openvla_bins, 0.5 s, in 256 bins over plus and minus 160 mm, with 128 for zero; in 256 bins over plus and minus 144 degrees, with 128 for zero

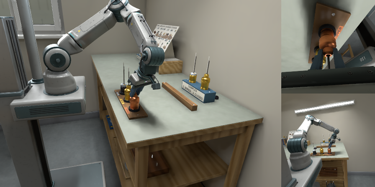R -27 0 860, -34 64 69, -77 23 -60, 25. Base. Camera 432, 2 -92 -39

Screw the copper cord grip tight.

127 132 131 127 159 142 33 128 128 128
